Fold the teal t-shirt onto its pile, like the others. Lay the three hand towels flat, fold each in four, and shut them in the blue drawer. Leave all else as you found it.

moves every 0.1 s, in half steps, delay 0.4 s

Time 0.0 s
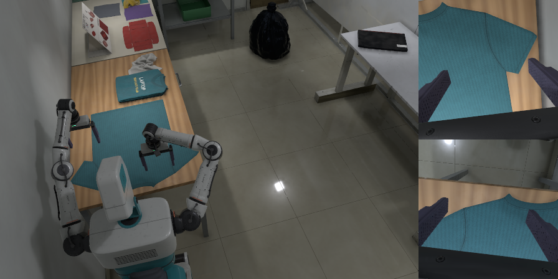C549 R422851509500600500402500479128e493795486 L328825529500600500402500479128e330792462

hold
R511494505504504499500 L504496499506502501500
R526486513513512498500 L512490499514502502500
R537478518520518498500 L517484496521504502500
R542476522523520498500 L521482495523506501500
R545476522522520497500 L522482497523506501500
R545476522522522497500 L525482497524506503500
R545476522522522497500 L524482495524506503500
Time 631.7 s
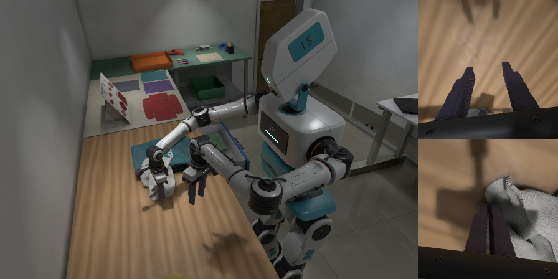C534 R434752505500600499456501590005e487669556 L481706453487599502439493421046e535643393

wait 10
R498476504499506503500 L502498499502500503500
R496450508499514506500 L503494498506500506500
R496434508497516507500 L507492496506500506500
R497434507497516507500 L508492497506502506500
R497434507497516507500 L503492498506502506500
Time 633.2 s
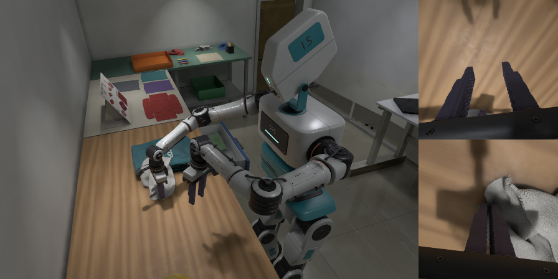C534 R433751505499600499458501591005e487668558 L481706453486599502439493421046e536643392

R497434507498516504500 L503494498508500504500
R496432508498516504500 L506494498508500504500
R496432508497518507500 L504492499506500506500
R496432508497518507495 L506492501506500506500
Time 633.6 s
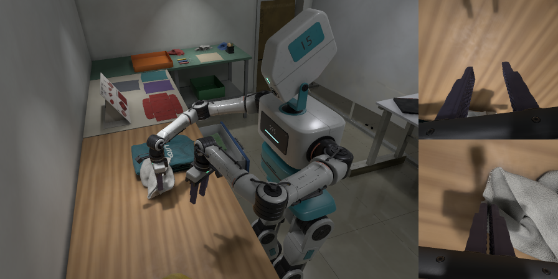C534 R433738507494600498468500595005e486664563 L482704453482598507439494421046e538644388

R496430508496516505500 L506492501506502506500
R496426508494518506500 L504492502507502507500
R494426509491520508500 L504492502511502510500
R493422512490522511500 L505492504512502511500
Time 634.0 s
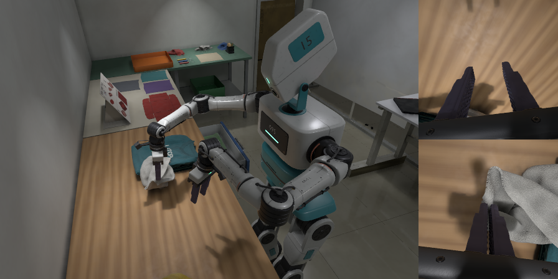C534 R432721509488599496482501598004e487656569 L483702453477597512439496421046e542645384

R493420512490522511500 L505492504512502511500
R492418513489522509500 L505492504511502510500
R490418511489522509500 L503492505509502511500
R492418513490522511500e509468518 L504492507509502511500
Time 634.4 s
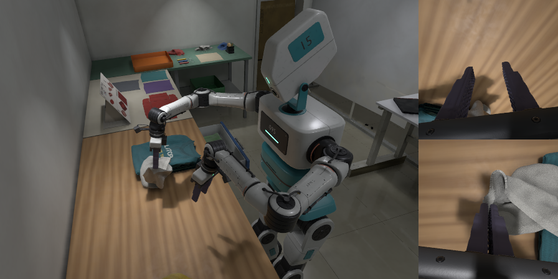C534 R430704511481598493497507600003e488650575 L484700453471594519438497421046e546646379

R493418512490522511500e510464515 L506492506512502511500
R492418510488522510500 L505490504512502511500
R493422507489522509500 L502490503511502510500
R494424506490522511500 L501490504511502510500
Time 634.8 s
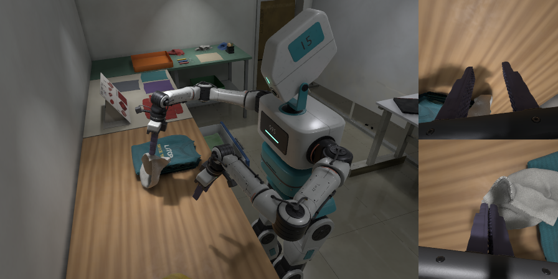C534 R429689513473596489510514598003e490646578 L485699454465590526437498422046e550648375

R495426503490522511500 L499490503509502511500
R496426501488520508500 L499488503509502511500
R495426496486516507500 L498488504509502511500
R496426493486516507500 L496488505508502509500
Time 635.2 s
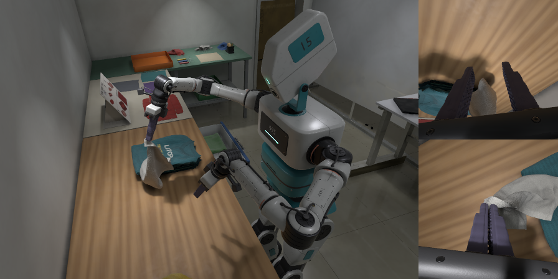C534 R427671515463592487525523594003e491639580 L486697455458584534436500423046e555651371

R495426492487516506500 L497486507508500509500
R494424487487516506500 L497486507508500509500e511498495
R495426484488516508500 L496486508508502509500
R495428484487518509500 L496484508508502509500
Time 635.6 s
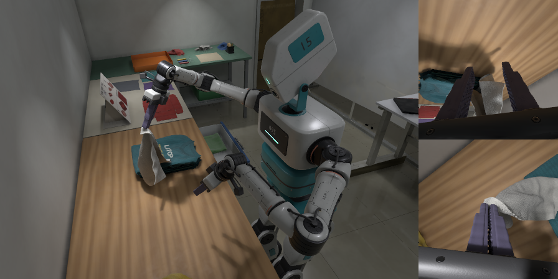C534 R426653515455588484538535586003e492632579 L485694456452577541435500424046e561654368

R493430483486518507500 L496484508508502509500
R492434481486516507500 L496484508507502507500
R492438481486516507500 L496484508507500507500
R494444480486516507500 L497484509508500509500
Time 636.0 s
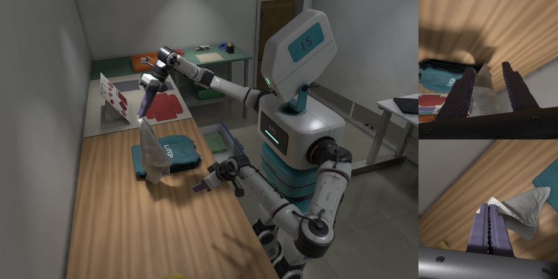C534 R425638512449584482545544578003e492627575 L485691458447572546435500424046e563654367

R494450480487516506500 L497486509508502509500
R494460480488516508500 L496486508507502510500
R496468479487516509500 L494486506507502510504
R499476477486514504500 L496488505507500507500
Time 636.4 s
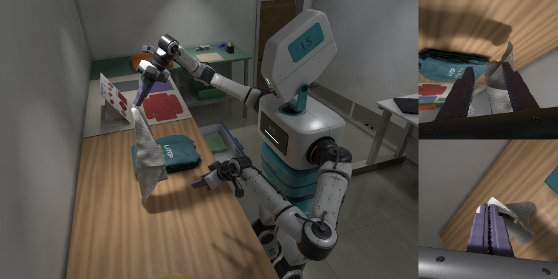C534 R423622507442579479552555565002e493619569 L483687460443565550434500425046e565656365

R500480474487512502500 L498490504506500506509
R500484471488512500500 L497490502506500506500
R502484467488512500500 L497488502506500506506
R504486466487512502500 L498488504504500507500
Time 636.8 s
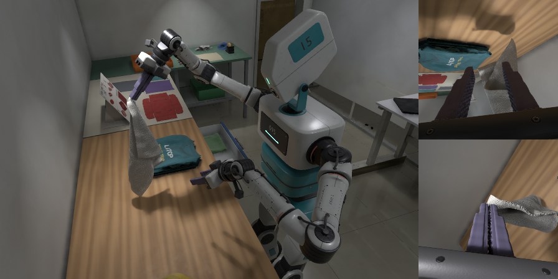C534 R423615503437575479557563553002e493616564 L483684461439558554433500426050e567658365

R505488463487512502500 L498490504503500505505
R505490461488512500500 L497490502505500504500
R506490458488512500500 L496492501506500506504
R509494456487512499500 L496492501504500507500
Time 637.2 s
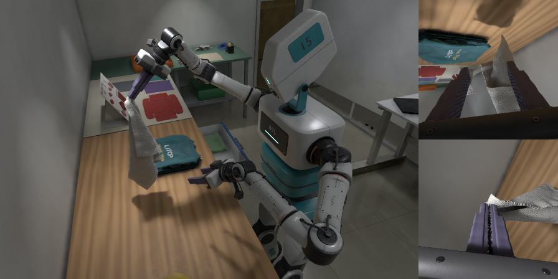C534 R423612497435573478561567543002e493614560 L482682462437554556433500426061e568658364

R509496458488510500500 L497492502503500505500
R503496476493506500500 L498494501502500503500
R502500492
R500500500
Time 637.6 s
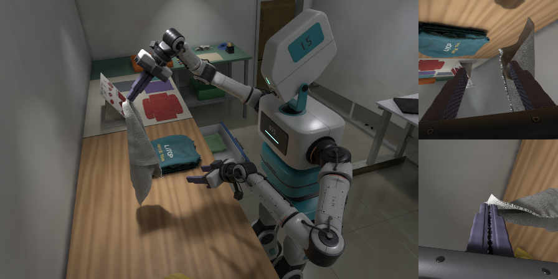C534 R424610488433571478564570531002e493613555 L481680462435549558433500426070e569660364

hold
hold
hold
hold
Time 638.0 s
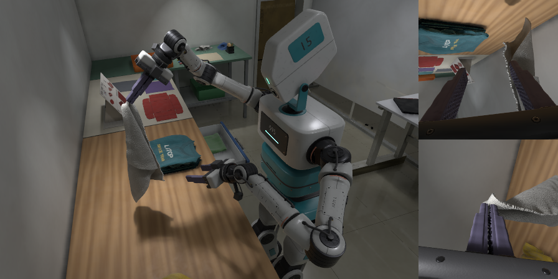C534 R425610483432570477565571525002e493612551 L481679462434547559433500426070e570660364

hold
hold
hold
hold
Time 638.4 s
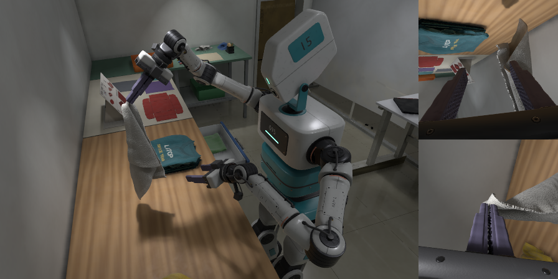C534 R425610483432570477565571525002e493612551 L481679462434547559433500426070e570660364

hold
hold
hold
hold
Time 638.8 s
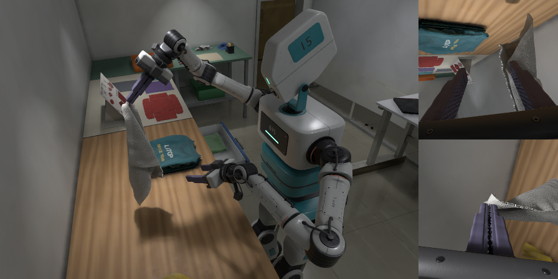C534 R425610483432570477565571525002e493612551 L481679462434547559433500426070e570660364

hold
hold
hold
hold
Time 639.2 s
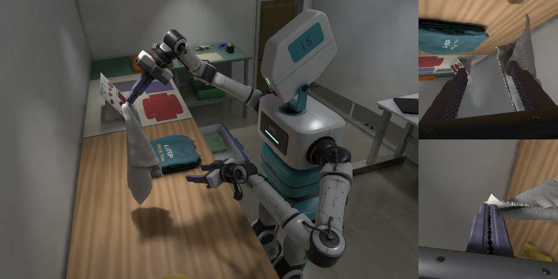C534 R425610483432570477565571525002e493612551 L481679462434547559433500426070e570660364

hold
hold
hold
hold
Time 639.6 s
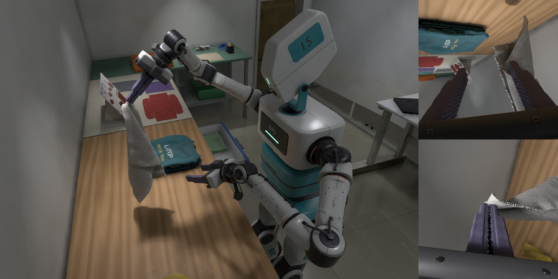C534 R425610483432570477565571525002e493612551 L481679462434547559433500426070e570660364

hold
hold
hold
hold
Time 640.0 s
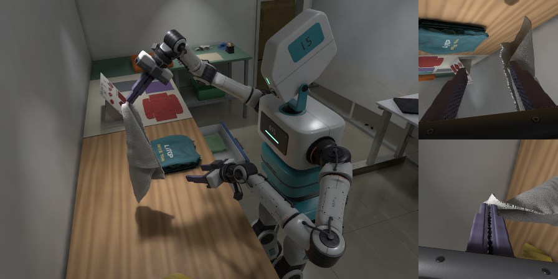C534 R425610483432570477565571525002e493612551 L481679462434547559433500426070e570660364

hold
hold
hold
hold
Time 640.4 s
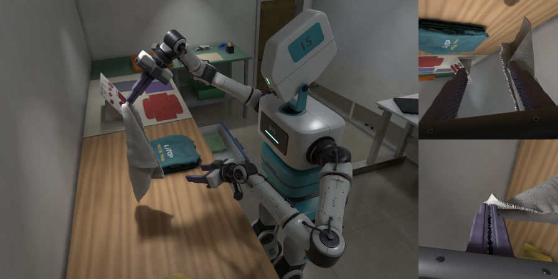C534 R425610483432570477565571525002e493612551 L481679462434547559433500426070e570660364

hold
hold
hold
hold
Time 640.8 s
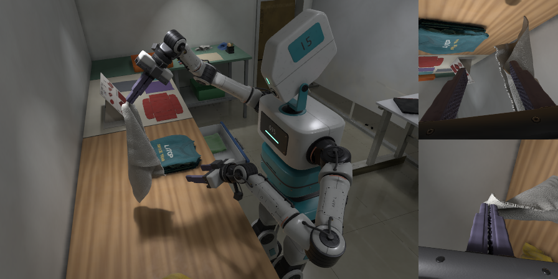C534 R425610483432570477565571525002e493612551 L481679462434547559433500426070e570660364

hold
hold
hold
hold
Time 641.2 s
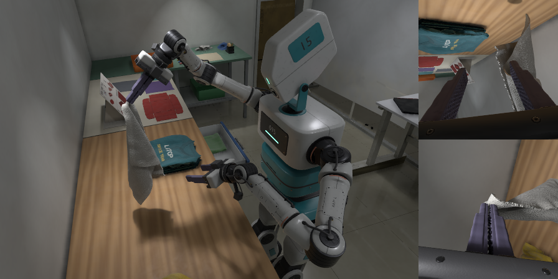C534 R425610483432570477565571525002e493612551 L481679462434547559433500426070e570660364

hold
hold
hold
hold
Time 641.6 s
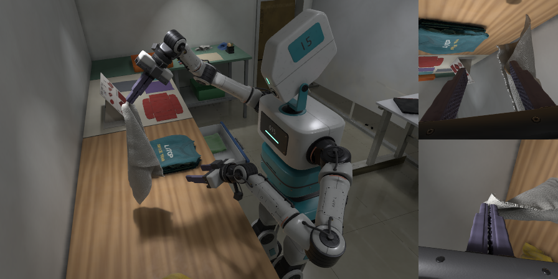C534 R425610483432570477565571525002e493612551 L481679462434547559433500426070e570660364

hold
hold
hold
hold
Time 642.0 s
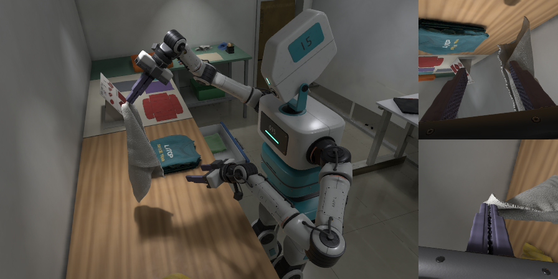C534 R425610483432570477565571525002e493612551 L481679462434547559433500426070e570660364

hold
hold
hold
hold
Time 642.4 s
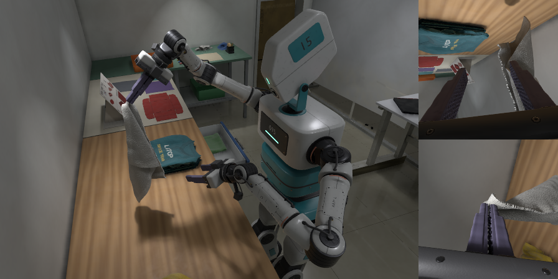C534 R425610483432570477565571525002e493612551 L481679462434547559433500426070e570660364

hold
hold
hold
hold
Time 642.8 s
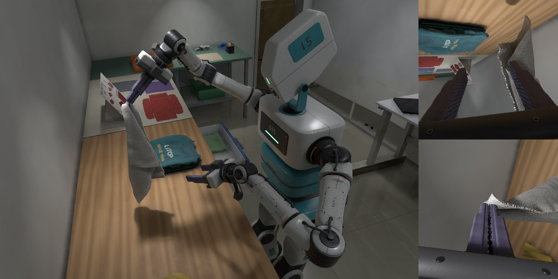C534 R425610483432570477565571525002e493612551 L481679462434547559433500426070e570660364

hold
hold
hold
hold
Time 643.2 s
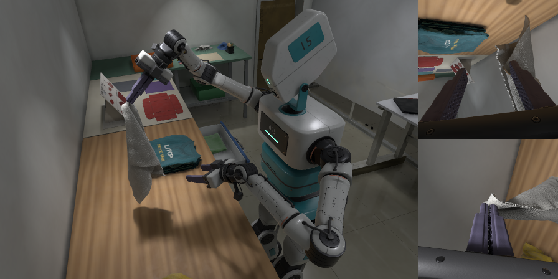C534 R425610483432570477565571525002e493612551 L481679462434547559433500426070e570660364

hold
hold
hold
hold
hold
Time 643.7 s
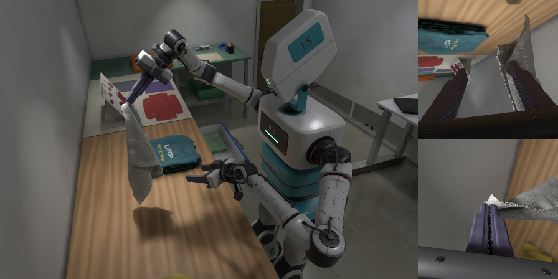C534 R425610483432570477565571525002e493612551 L481679462434547559433500426070e570660364

hold
hold
R500500500507494503500 L494498499
R498500501513486506500 L487494499503498501500
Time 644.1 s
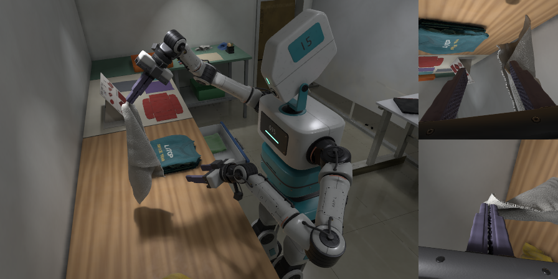C534 R425610483432570477565571525002e493612551 L481679462434547559433500426070e570660364

R498498501516482506500 L484492498
R498498501516482506500 L486494500
R498498501516484506500 L487492499
R498500501516484506500 L486492497501498502500
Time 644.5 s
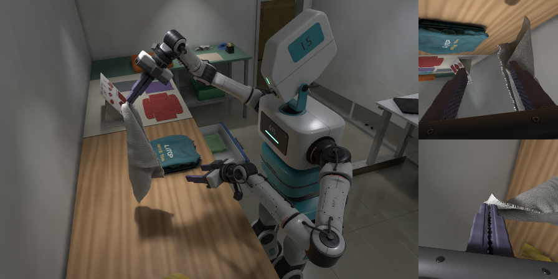C534 R425610483432570478564571528002e493612551 L480679462434547559433500426070e570660364

R498500501515482505500 L487494499
R497498502516482506500 L488496500501498502500
R497498502516482506500 L487494499
R498498501516482506500 L486494497
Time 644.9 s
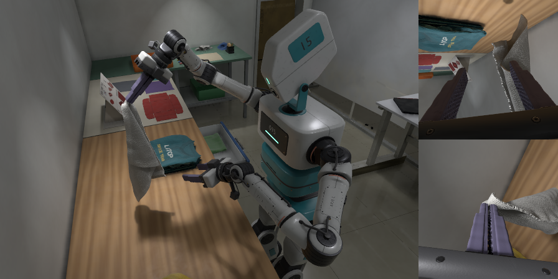C534 R425609484432570477556570545002e493612551 L477677462434546559434500425070e568660364

R499498498516482506500 L487494499501498502500
R499500498516482506500 L488496500
R498500501515482505500 L490496499
R498498501515482505500 L489496498501500502500
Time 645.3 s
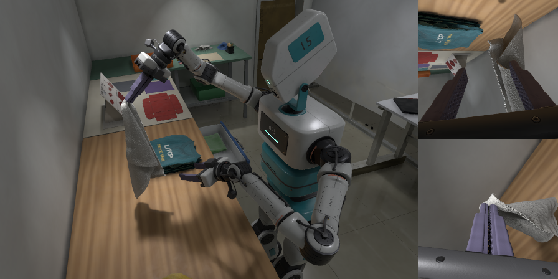C534 R424609484432569477546565560002e494611552 L474676462432545558435500424070e566660365

R498498501516482506500 L487496499501498502500
R498500501516484506500 L490496499500498500497
R498500501515484505500 L490496499500498500500
R498500501515482505500 L490496499
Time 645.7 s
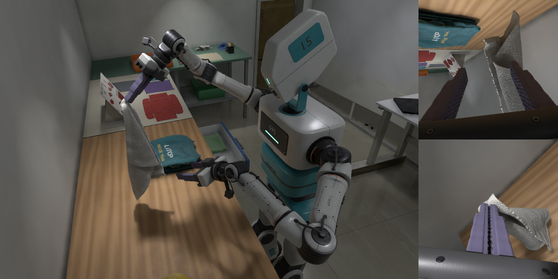C534 R424609484433570475533558574002e494611552 L471675462431544558435500424070e565660366

R498500501515482505500 L490496499
R498500501515482505500 L490496499501498502494
R498500501515482505500 L490498499
R498500501515482505500 L490498499
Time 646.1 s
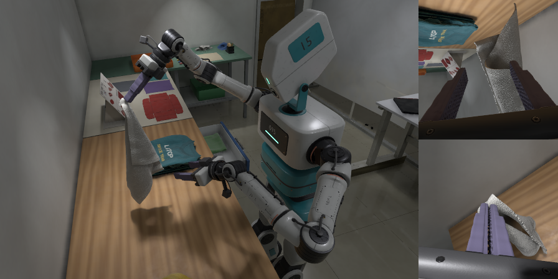C534 R423609484433570475520550584002e494611553 L469674461431544557436500423070e563660367

R498500501515482505500 L492498498
R498500501515482505500 L492496498500498500500
R497500499515484505500 L490496499
R498500501515484505500 L491498501501498502497
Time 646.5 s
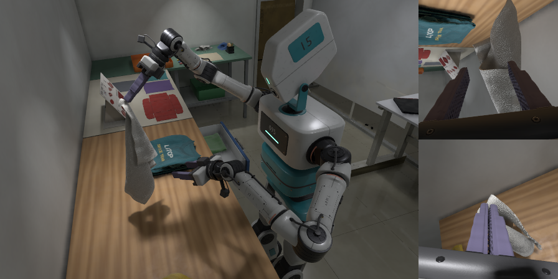C534 R423609484434570474508542591002e494611553 L467673461430543557437500422064e562660367

R498500501515482505500 L493498500
R498498501513482506500 L494498499
R498498501 L494498499
R498500501503498501500
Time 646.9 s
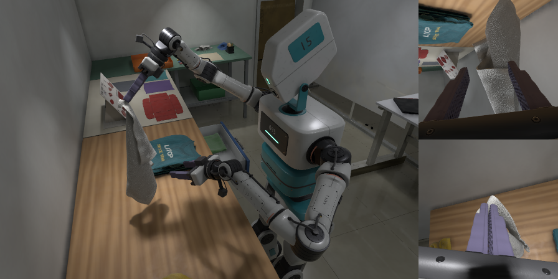C534 R422609485435571473495531595002e494610552 L465672461429543556438500422064e561660368

R500500500
hold
hold
hold
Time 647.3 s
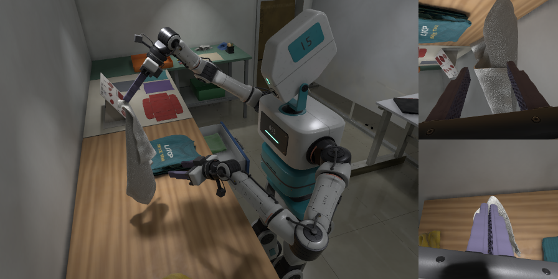C534 R422609485436571472483522596002e494610553 L464672461429542556438500421061e561660368

hold
hold
hold
hold
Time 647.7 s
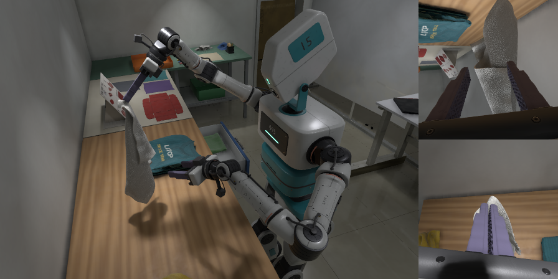C534 R422609485436572473483522596002e494610552 L464672461429542556438500421061e561660368

hold
hold
hold
hold
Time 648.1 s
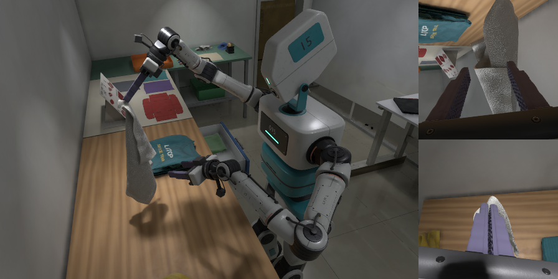C534 R422609485436572473483522596002e494610552 L464672461429542556438500421061e561660368

hold
hold
hold
hold
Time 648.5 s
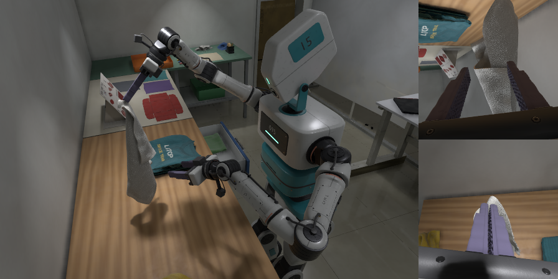C534 R422609485436572473483522596002e494610552 L464672461429542556438500421061e561660368

hold
hold
hold
hold
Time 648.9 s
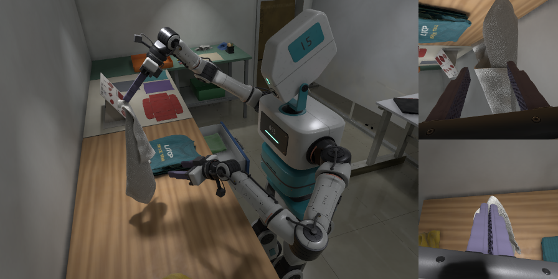C534 R422609485436572473484522596002e494610552 L464672461429542556438500421061e561660368

hold
hold
hold
hold
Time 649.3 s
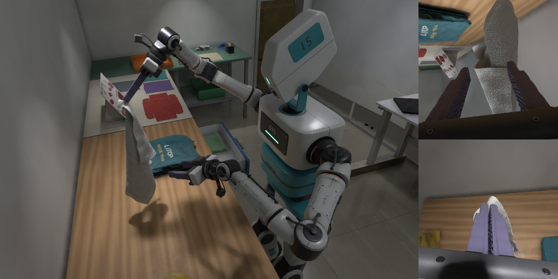C534 R422609485436572473484522596002e494610552 L464672461429542556438500421061e561660368

hold
hold
hold
hold
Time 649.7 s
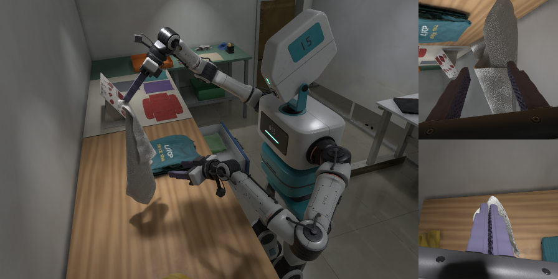C534 R422609485436572473484522596002e494610552 L464672461429542556438500421061e561660368

hold
hold
hold
hold
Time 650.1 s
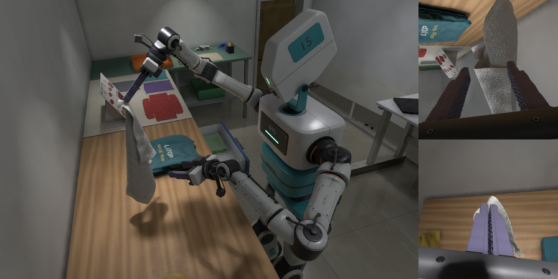C534 R422609485436572473484522596002e494610552 L464672461429542556438500421061e561660368

hold
hold
hold
R503498498493506497500 L504504502
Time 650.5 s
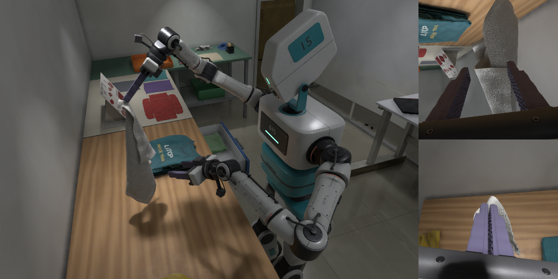C534 R422609485436572473484522596002e494610552 L464672461429542556438500421061e561660368

R504496495488514496500 L507506503500498500500
R504494492485518495500 L508508502
R504494492483518497500 L508508502
R504496495483518497500 L507508503
R502496496484520494500 L506508506501500502500
R504496495484520494500 L506508506e505500497
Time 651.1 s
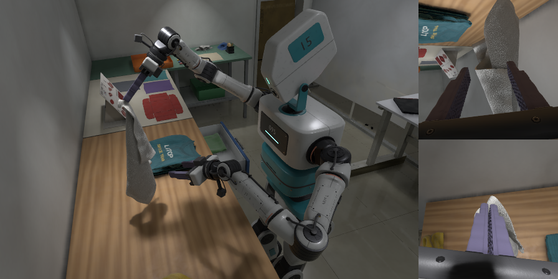C534 R422609484436572473489527596002e494610552 L464673461428542556439500421061e561661368

R504494492485518495500 L507508503
R504496495483518497500 L507508503500498500500
R504496495482518495500 L505510504
R504496495484518494500 L505508504
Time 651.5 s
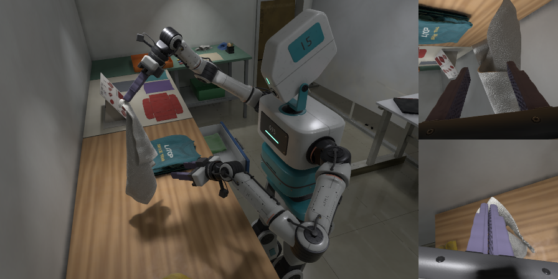C534 R423608483434571473504538592002e495610551 L466675462428542555439500421061e562662368

R503494493485518495500 L505508504
R504494495485518495500 L504508502
R504496495485518495500 L505508504501500502500
R504496495485518495500 L505508504
